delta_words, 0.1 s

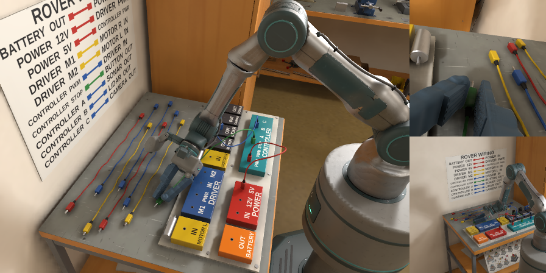R -94 706 560, -50 47 -73, -82 1 57, 11. Base. Camera 726, 4 65 76, 100 -5 0

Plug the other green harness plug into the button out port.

R right 2 up 17 away 2 tipaway 0 close 11 B500500500
